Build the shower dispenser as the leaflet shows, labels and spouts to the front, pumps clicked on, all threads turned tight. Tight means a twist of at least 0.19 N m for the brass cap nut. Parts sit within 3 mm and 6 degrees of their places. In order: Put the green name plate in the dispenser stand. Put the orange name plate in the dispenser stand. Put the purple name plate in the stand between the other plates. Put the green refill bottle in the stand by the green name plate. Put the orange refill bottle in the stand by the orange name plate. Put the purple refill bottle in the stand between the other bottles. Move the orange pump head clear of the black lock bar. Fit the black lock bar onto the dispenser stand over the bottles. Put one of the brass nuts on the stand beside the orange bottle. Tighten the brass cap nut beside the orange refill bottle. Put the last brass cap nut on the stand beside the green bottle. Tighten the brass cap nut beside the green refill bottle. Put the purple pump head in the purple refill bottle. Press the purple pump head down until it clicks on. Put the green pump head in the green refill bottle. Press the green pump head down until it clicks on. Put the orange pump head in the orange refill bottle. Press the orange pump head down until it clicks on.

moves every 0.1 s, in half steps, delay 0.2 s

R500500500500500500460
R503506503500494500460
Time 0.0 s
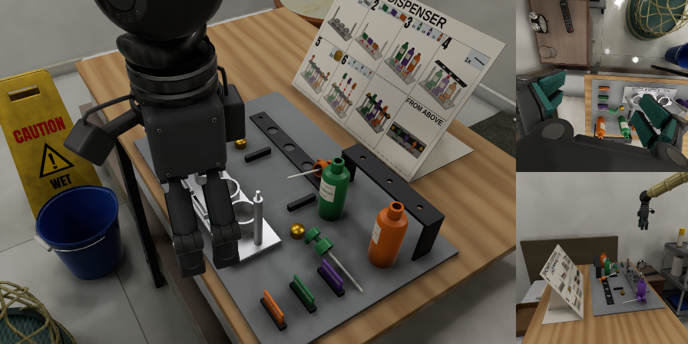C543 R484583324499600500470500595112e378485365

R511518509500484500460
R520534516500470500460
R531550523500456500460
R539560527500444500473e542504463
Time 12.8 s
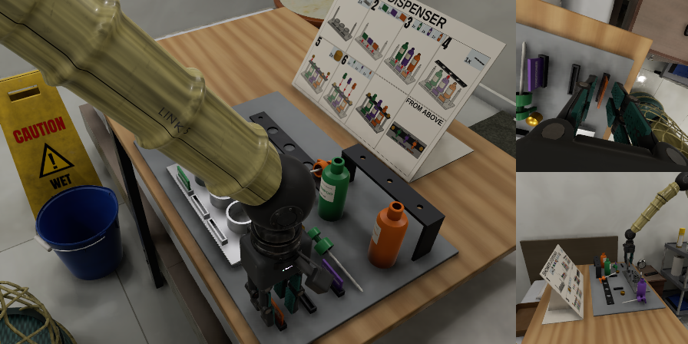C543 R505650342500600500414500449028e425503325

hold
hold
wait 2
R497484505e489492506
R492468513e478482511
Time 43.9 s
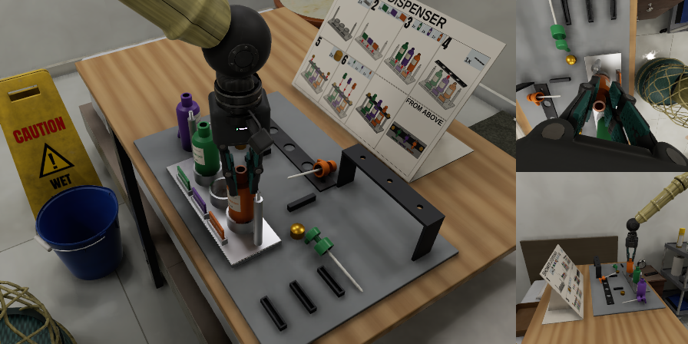C543 R492626382500600500401500485020e402492357

hold
R500500500500500500514
hold
hold
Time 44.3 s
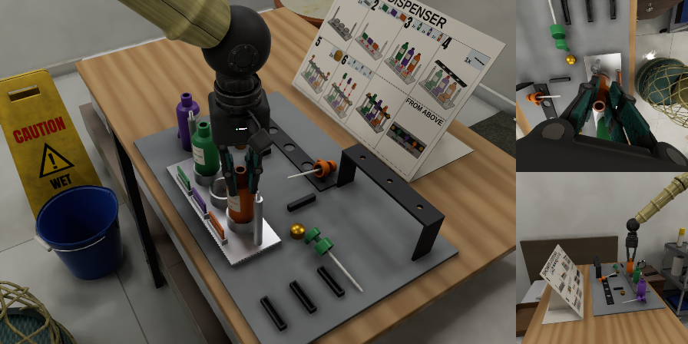C543 R492626382499600500401500485020e402492357

hold
R500490500
R498472501
R498460501500508500500
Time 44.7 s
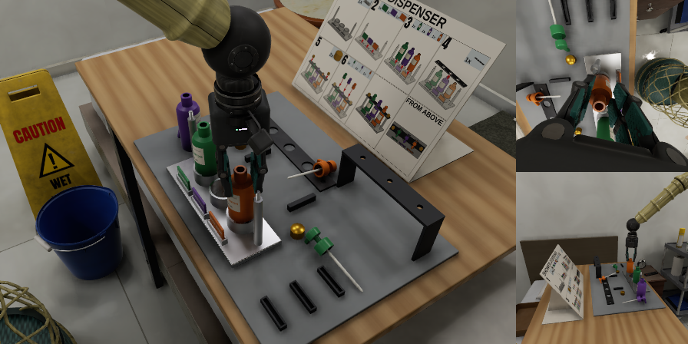C543 R492626382500600500401500485034e402492357

R499456503500522500500
R499468503500524500500e481492506
Re501494472
Re520494441
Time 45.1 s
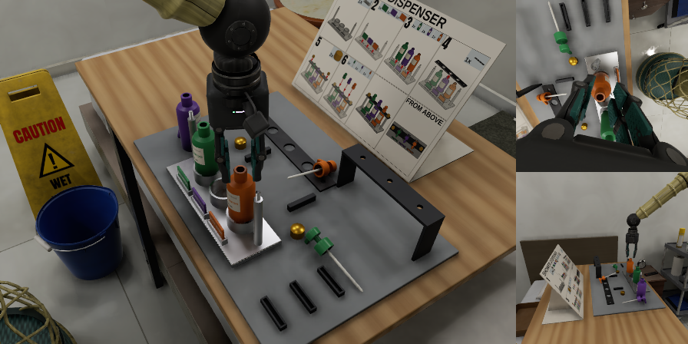C543 R492618382500600501400500495034e398490357

Re527496430
Re527500430
Re527504430
R500498500500502500500e528506432
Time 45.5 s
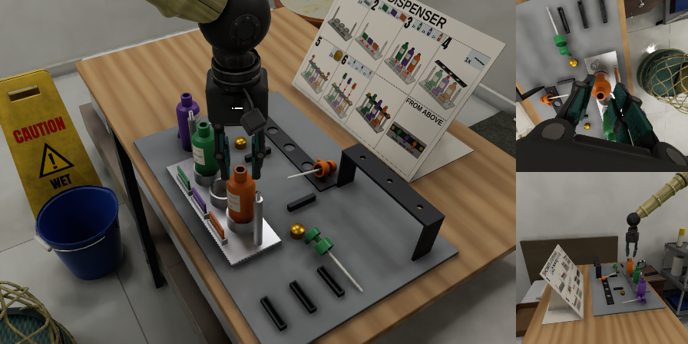C543 R492617382500600500400500498034e401489348

Re530508431
Re532512430
R500502500e532516430
Re534520432
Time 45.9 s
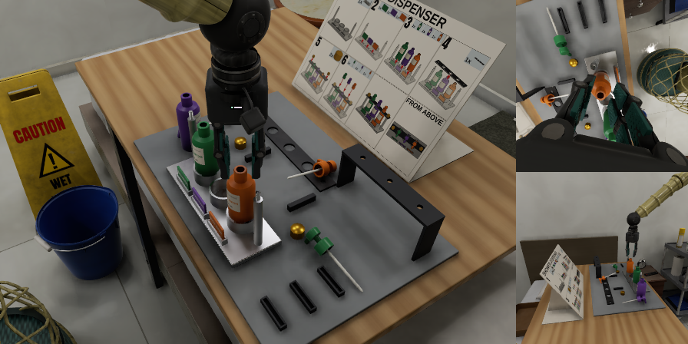C543 R492617382500600500400500499034e406490333

Re534522432
Re533526434
Re535530434
Re535534434
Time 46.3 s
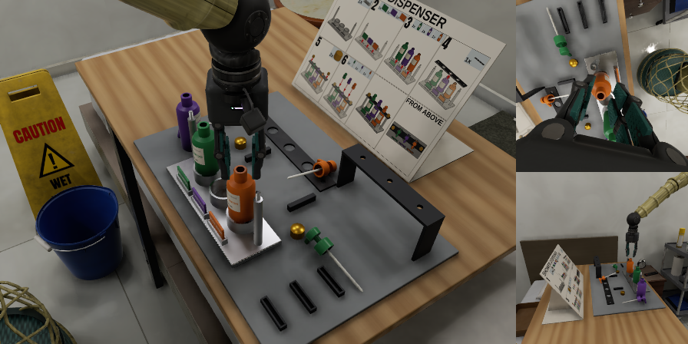C543 R492617382500600500400500499034e413494318

Re536536436
Re538542437
Re537546439
R500502500e537550441
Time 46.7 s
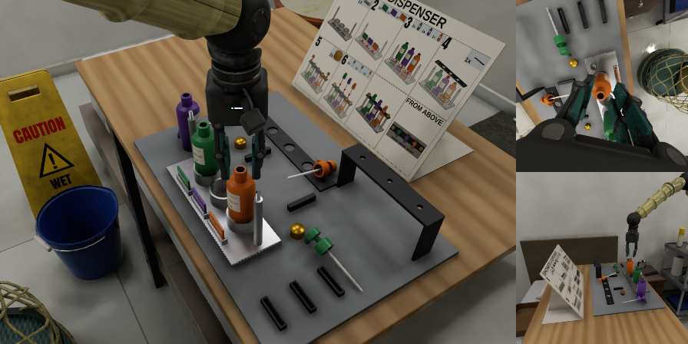C543 R492617382500600500400500498034e421501304

Re538552443
Re537554448
Re536558450
Re535560453
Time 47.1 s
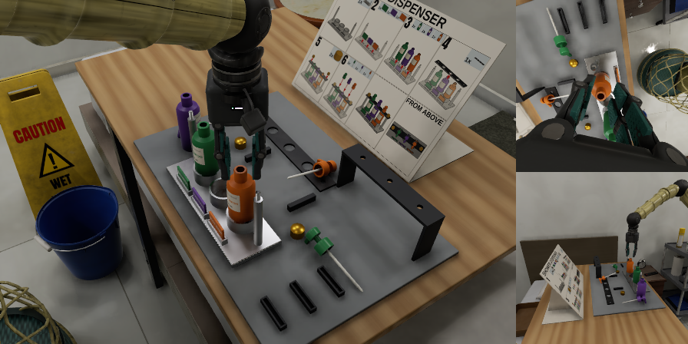C543 R492617382500600500400500498034e429511291

R499500503500504500510e533558460
R492496515500524500500e518524490
R483492531500548500500e498484526
R468486561500562500500e488458559
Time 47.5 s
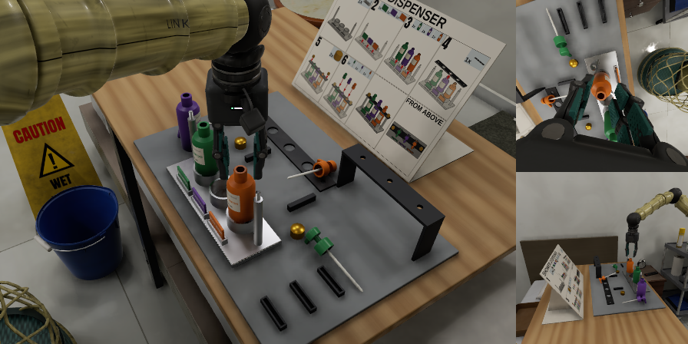C543 R492617382500600500400500502044e436523281

R456488582500566500500e485452581
R452494592500564500500e482450592
R451498594500564500500e480452597
R454496589500564500500e477456596
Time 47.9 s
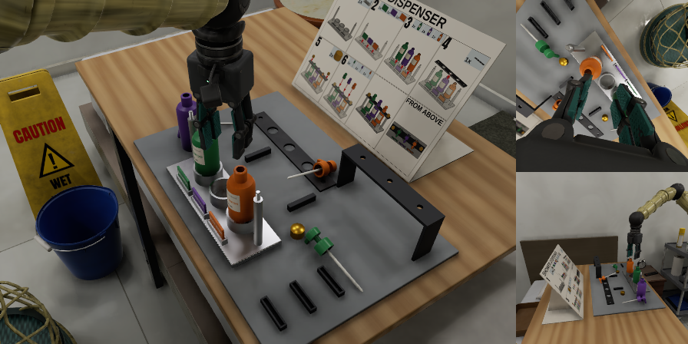C543 R485615396500600500411500546044e435517292

R456496582502566499500e473460591
R458498577502566499500
R458498577502566499500
R455500587501564502500
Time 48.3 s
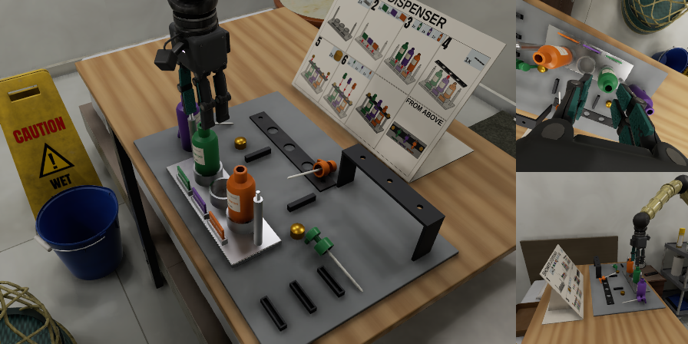C543 R475615415500600500443501582044e430507313

R449500595501564502500e459476604
R454506589502564499500e457480600
R461510574502564499500e456484590
R473512551502560499500e461488572
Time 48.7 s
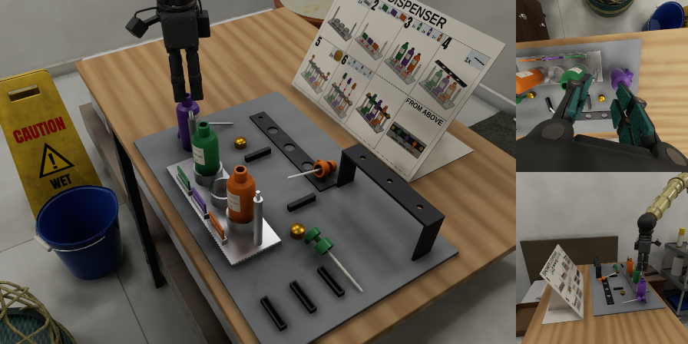C543 R465615434500600499489501599044e421500336

R483516531500552500500
R492514515501538502500
R497510505503526501500
R500504500502514499500
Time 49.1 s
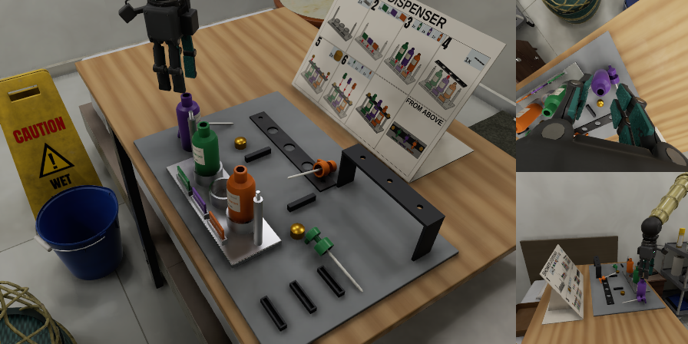C543 R460618444500600499530501595044e412497353

hold
R498500501
hold
hold
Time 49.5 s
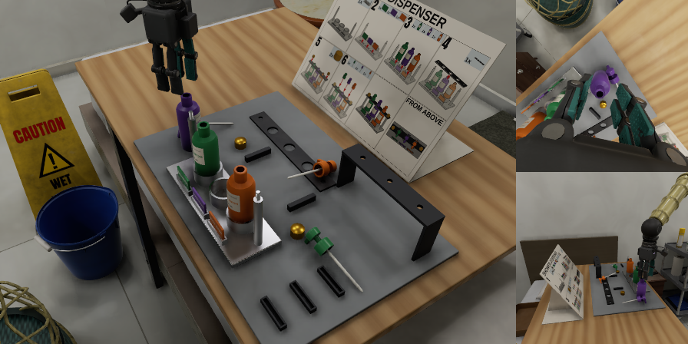C543 R460619444500600500539500592044e410497355

hold
R500514500
R500530500
R500538500
R500536500500498500500
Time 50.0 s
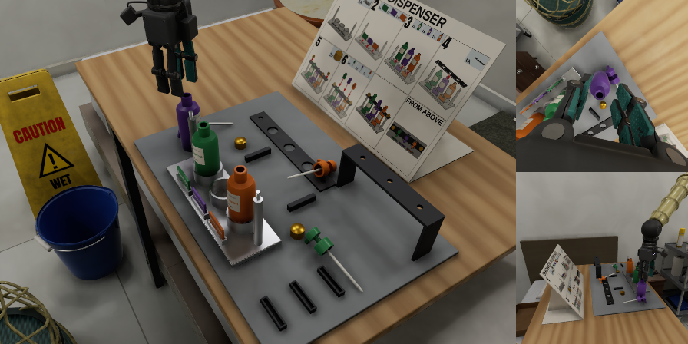C543 R460621444500600500539500592044e410497356

R497528499
R500520500e510508505
R500510500e507504502
Re502502499
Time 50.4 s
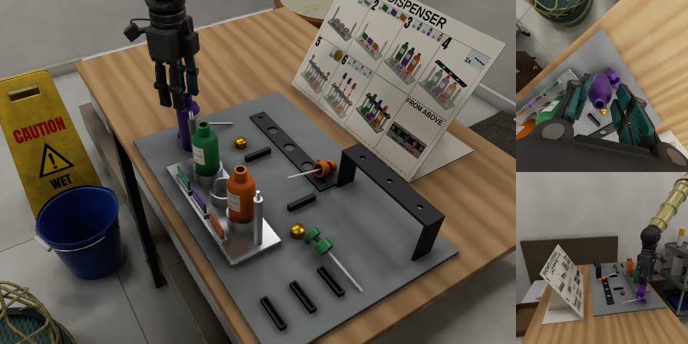C543 R460628444499600500538500593044e412499359

hold
R498498501500500500460
R500498500500500500460
R500500500500500500460
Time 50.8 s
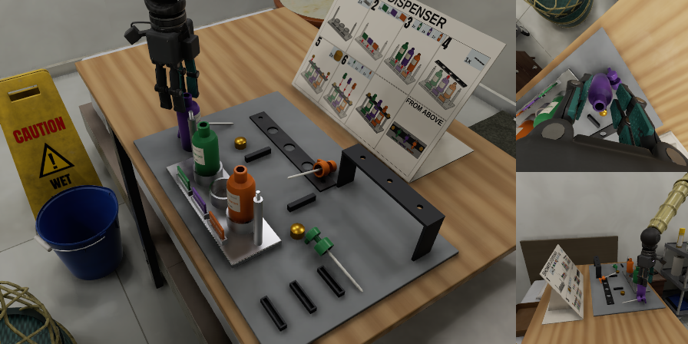C543 R459629444500600500538500593044e413500359

R500500500500500500470
hold
hold
hold
hold
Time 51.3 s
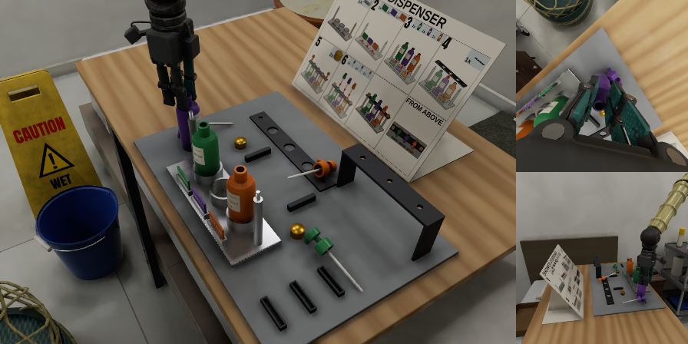C543 R460629444499600500538500593021e413500359

R500480500
R500456500
R498424501e479476475
R498400501e474472466
R504380494e469468458
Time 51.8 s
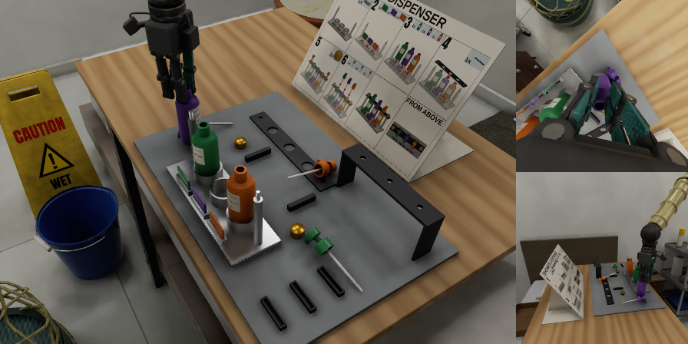C543 R460623444499600500538501593021e412498357

R508378485500498500500e472470454
R512402473500482500500e491480446
R518432465500464500500e512494439
R521458461500448500500e529508436
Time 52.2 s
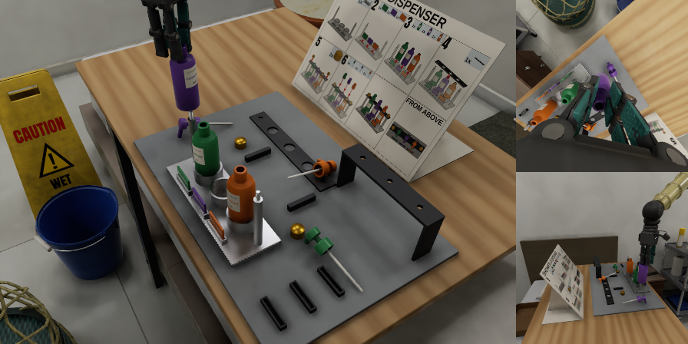C543 R461598442500600500536500593021e406492348

R520472464498440501500e538516437
R519478462497436499500e540520436
R520482460500436500500
R521486455500436500500
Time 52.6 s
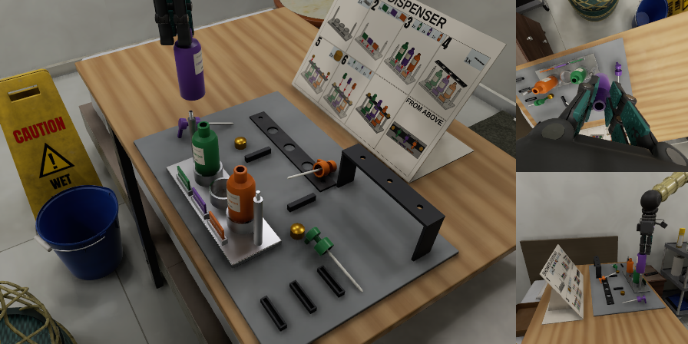C543 R465590434500600499496500600021e411493335

R524488450500436500500
R524490450500436500500e539530432
R525492449500436500500e539534434
R526494451500436500500e534534438
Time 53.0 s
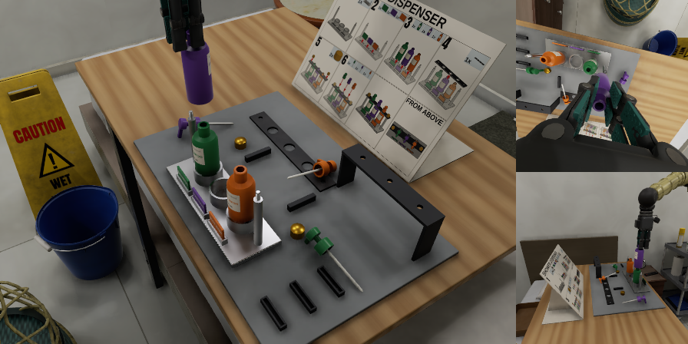C543 R470587424500600500450500587021e418497320

R524496452500436500500e533536441
R521498455500436500500e530536446
R520502458498436501500e529538448
R519506462498436501500
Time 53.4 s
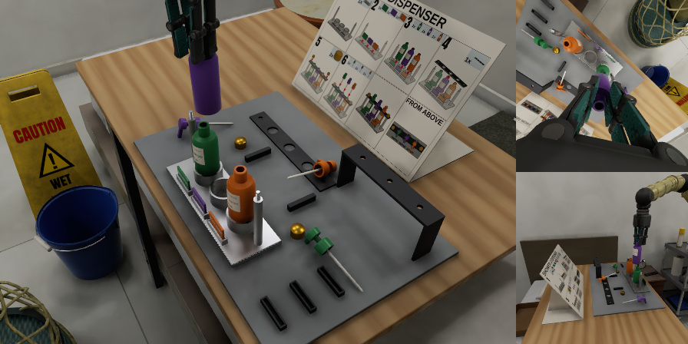C543 R475586413500600500415500553021e426505306

R518510465500436500500
R515514468500436500500
R515524470500440500500e528542463
R518560467500462500500e530546465
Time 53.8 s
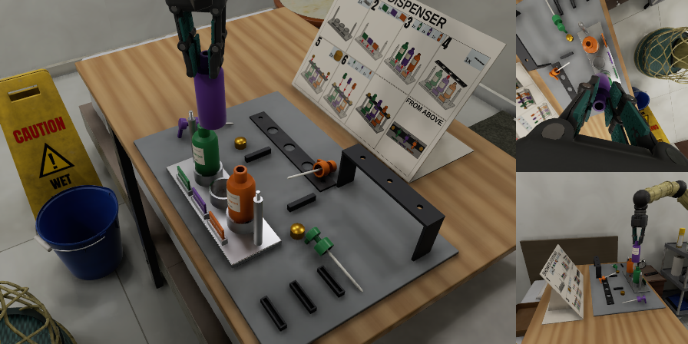C543 R479588405500600500400500508021e432513296

R520596464e527544468
R513600475e523536482
R503582491e520528496
R498556501
